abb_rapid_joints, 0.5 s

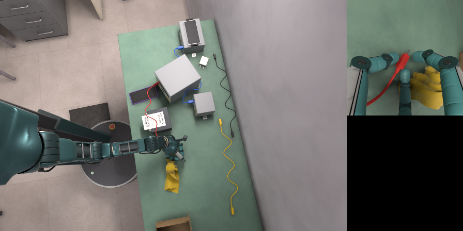R joints -29 2 97 4 -59 100, 503 144 21, 64 -31 -70, -6 -93 35, 28, tips 0 -21 151, 20 12 152, -19 11 152. Torso joints 707. Base. Camera 476 117 1253, -7 18 -98, 94 35 0
MoveAbsJ [-28.7,1.9,97.1,4.5,-59.2,99.9], vmax, fine, tool0;
g_MoveTo 27.6;
Set_thumb [0.0,-20.7,151.5];
Set_index [20.2,11.7,152.2];
Set_middle [-19.3,11.1,151.9];
Set_torso [706.8];
Set_base [0.0,0.0,0.0];

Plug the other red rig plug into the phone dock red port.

MoveAbsJ [-28.4,1.9,96.1,4.8,-58.9,99.6], vmax, fine, tool0;
g_MoveTo 17.4;
Set_thumb [0.0,-17.7,152.3];
Set_index [14.6,8.6,152.2];
Set_middle [-14.5,8.4,152.3];
